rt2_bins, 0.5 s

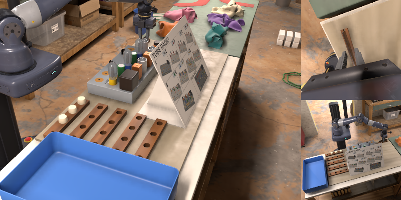R 329 614 52, 0 0 -100, 99 12 0, 26. Base. Camera 1073 -789 750, -36 74 -57, 89 46 4

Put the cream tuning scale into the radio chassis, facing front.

0 128 128 128 128 128 128 255 128 128 128
